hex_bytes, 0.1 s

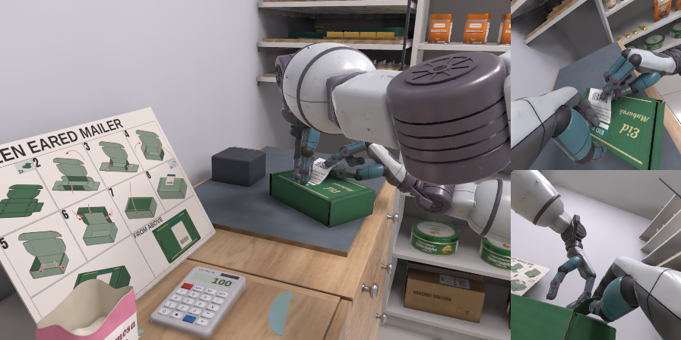R 193 317 999, -95 28 17, -24 -94 23, 0, tips 22 50 153, 25 67 155, 9 56 79. L 117 324 949, -3 98 -20, -12 -20 -97, 37, tips 22 -29 153, 30 -84 154, 6 -87 154. Base. Camera 422, 0 31 95, 100 -1 0

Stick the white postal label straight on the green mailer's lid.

7FF8087FE800800800FFF800800800800800800800800800800800800800800800AB3800800800800800800800800800800800800
